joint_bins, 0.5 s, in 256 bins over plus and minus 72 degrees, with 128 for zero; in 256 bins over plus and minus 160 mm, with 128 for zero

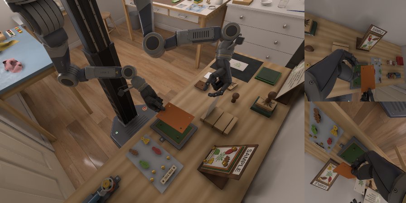R joints -9 -14 -34 97 -48 -49 -124, 421 -31 909, 100 8 -3, -3 0 -100, 0, tips 16 41 124, 24 53 126, 8 53 125, -10 42 56, -22 42 51. L joints -27 51 70 73 -4 -102 11, 554 113 1005, -23 -86 -45, -78 -11 61, 19, tips 15 -30 124, 23 -64 125, 6 -64 125, -10 -40 66, -22 -39 59. Torso joints 701. Base. Camera 723 -316 1484, -50 39 -77, 71 70 -11

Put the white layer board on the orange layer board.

130 140 124 122 153 108 122 0 129 128 128 128 128 128 128 127 127 128 128 128 128 128 128 148 118 132 115 158 144 66 51 128 128 128 128 128 128 128 128 128 128 128 128 128 128 128 128 128 128 128
